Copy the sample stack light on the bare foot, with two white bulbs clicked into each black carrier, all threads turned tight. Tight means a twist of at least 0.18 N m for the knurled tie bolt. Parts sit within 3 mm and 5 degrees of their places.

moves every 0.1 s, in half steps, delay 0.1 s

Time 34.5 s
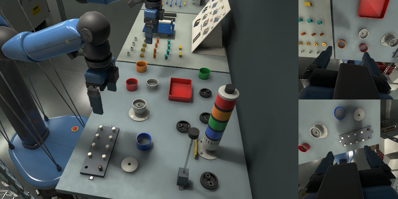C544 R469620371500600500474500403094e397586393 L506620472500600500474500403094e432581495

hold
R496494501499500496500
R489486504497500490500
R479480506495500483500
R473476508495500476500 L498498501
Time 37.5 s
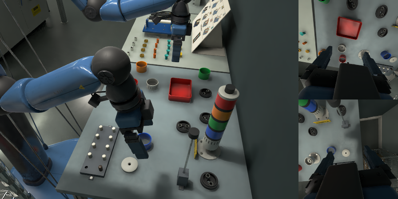C544 R502620334529596497489500401094e411595349 L530620439500600500489500401094e452581452

B513483508
B507490504
hold
hold
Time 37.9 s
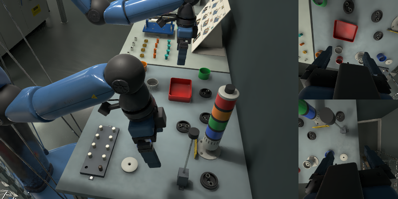C544 R508620329529596497491500400094e417595342 L534620435500600500491500400094e456581445

L483512512500502500474
L470530518500504500500
L461548522500506500500
L453558525500508500500
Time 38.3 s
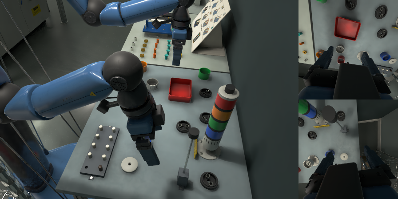C544 R507620330529596497491500400094e417595342 L529625438500600500489500401080e453583446

L446568529500510500500
L444572534500510500500
L444576534500510500500
L447578531500510500500
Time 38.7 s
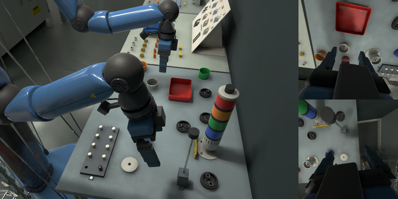C544 R507620330529596497491500400094e417595342 L517640445500600500482500402068e440591450

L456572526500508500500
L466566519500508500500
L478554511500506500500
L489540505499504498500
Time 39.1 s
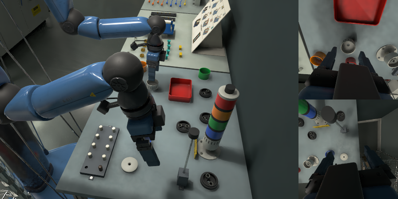C544 R507620330529596497491500400094e417595342 L508656450500600500475500403068e429595452

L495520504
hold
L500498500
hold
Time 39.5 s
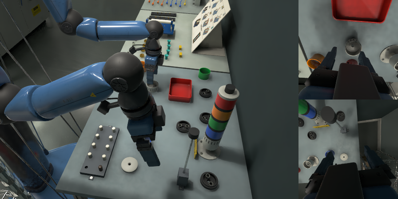C544 R507620330529596497491500400094e417595342 L507660451500600499474500403068e427595452

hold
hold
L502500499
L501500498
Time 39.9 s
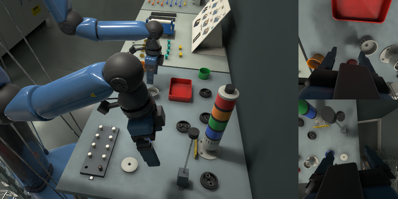C544 R507620330529596497491500400094e417595342 L507660450500600499474500403068e427595452

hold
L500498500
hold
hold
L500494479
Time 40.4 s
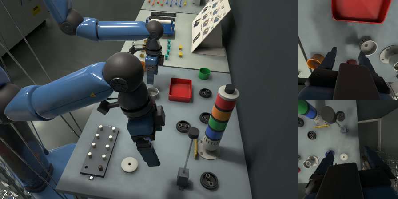C544 R507620330529596497491500400094e417595342 L507660450500600499474500403068e427595452

L499490456
L499490442
L499492435
L498502446
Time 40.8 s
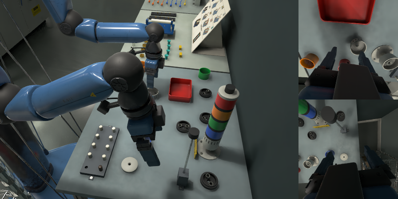C544 R507620330529596497491500400094e417595342 L507658440501600500474500403068e428595450

L498514465
L499512484
hold
hold
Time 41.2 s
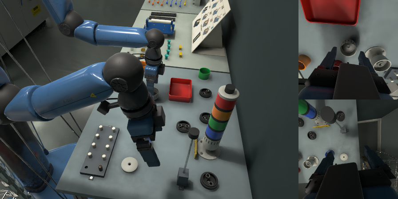C544 R507620330529596497491500400094e417595342 L507660433500600500474500403068e428595448

hold
L498524499
L499546498
L500544500
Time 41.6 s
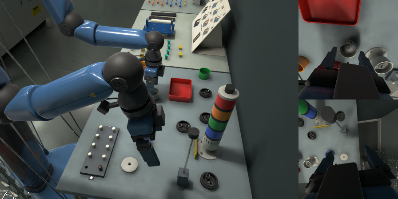C544 R507620330529596497491500400094e417595342 L507664433500600500474500403068e429595448

L500530500
L500514500
L500504500
hold
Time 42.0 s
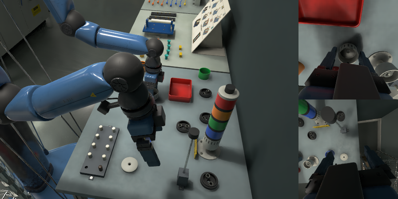C544 R507620330529596497491500400094e417595342 L507669433500600499474500403068e430594447

hold
L500498500500500500482
hold
hold
hold
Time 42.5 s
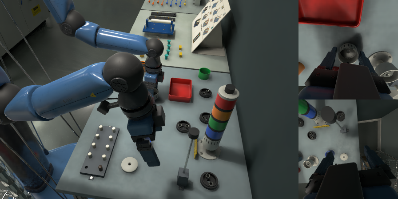C544 R507620330529596497491500400094e417595342 L507669433500600499474500403064e430594447

hold
hold
L500498500
L500488500500500500495
L498476499
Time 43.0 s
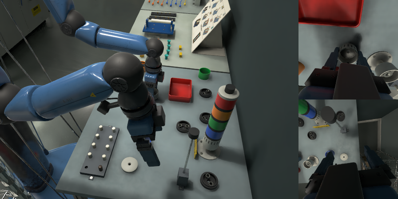C544 R507620330529596497491500400094e417595342 L507669433500600499474500403054e430594447

L493458490
L489442476
L478434456
L467434441
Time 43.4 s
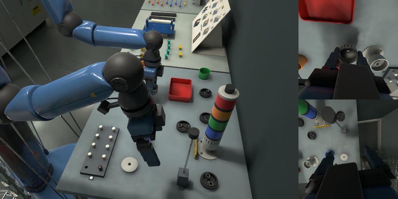C544 R507620330529596497491500400094e417595342 L505659430501600500474500403054e427595447

L462438430
L460450424
L463472428
L468494437500500500500
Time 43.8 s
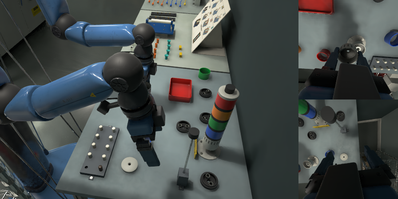C544 R507620330529596497491500400094e417595342 L497646414501600500474500403054e423596444

L479516460
L491530486
L497522497
hold
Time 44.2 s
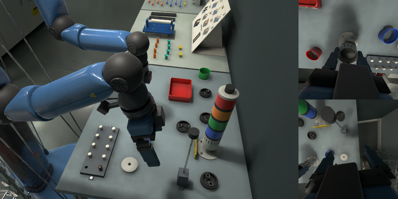C544 R507620330529596497491500400094e417595342 L493650407501600500474500403054e422596443

L500500500
hold
L500500500
L502510499
L502518499
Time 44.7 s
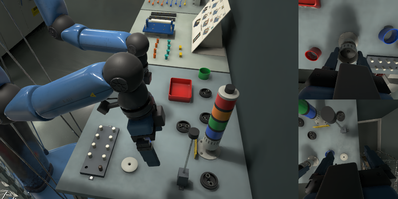C544 R507620330529596497491500400094e417595342 L493651407501600500474500403054e421596443

L502518499498500501500
L500516500
L500512500
L498508501
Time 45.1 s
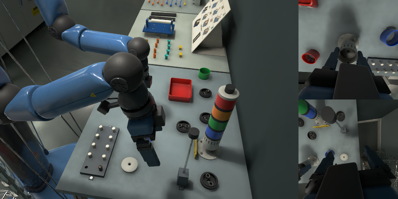C544 R507620330529596497491500400094e417595342 L494655407500600499474499403054e422596443

hold
hold
L500502500500500500514
hold
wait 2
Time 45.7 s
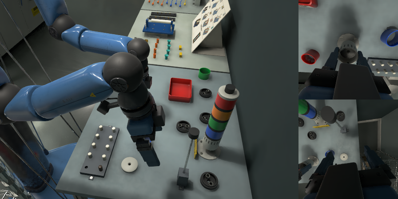C544 R507620330529596497491500400094e417595342 L494655407501600499474499403054e422596443

hold
hold
L500488500
L498468501
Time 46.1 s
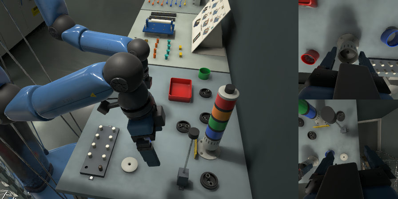C544 R507620330529596497491500400094e417595342 L494656407501600499474499403068e422596443

L508456500499500498500
L528456496498502494500
L555460494497504490500
L579466492497504484500
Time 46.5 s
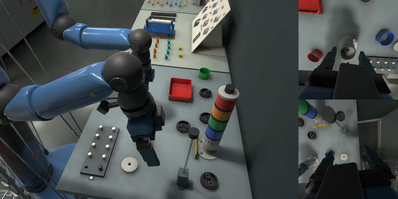C544 R507620330529596497491500400094e417595342 L498646406504600498473499404068e423596442

L593472490496504480500
L597476489494504481500
L599478488494506481500
L600480490494506481500
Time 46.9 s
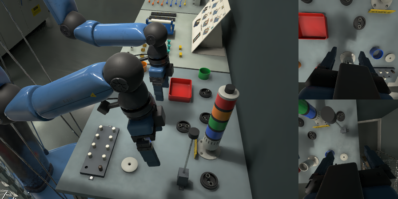C544 R507620330529596497491500400094e417595342 L519641404517598494470500405068e434592439

L597482489494504481500
L597484489494504481500
L599488488494506481500
L601492488492506481500
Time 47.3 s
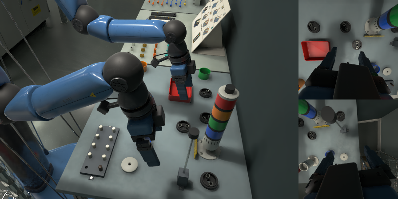C544 R507620330529596497491500400094e417595342 L541637401530595489466500406068e446585436

L593496490492504481500
L583502491493504483500
L563512493495504485500
L541520496496502489500
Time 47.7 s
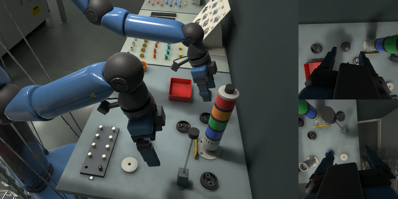C544 R507620330529596497491500400094e417595342 L561637399541589483462500407068e460576434

L520518496
L506508498499500496500
hold
hold
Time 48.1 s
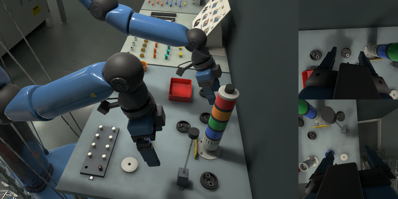C544 R507620330529596497491500400094e417595342 L565640399545587482462500408068e464572433

hold
R500504500 L500504500
R500516500e500516500 L500516500e502514499
R500530500e500534500 L500530500e502532499
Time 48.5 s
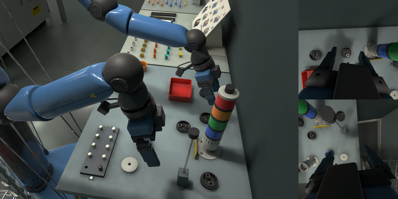C544 R507621330530595497491500400094e417595342 L565641399545587482462501408068e464572433

R500544500e500542500 L500544500e502540499
R500552500e496542501 L500552500e504536499
R498546501e498540501 L500546500e502536499
R498538501e500540500 L500538500e500538500
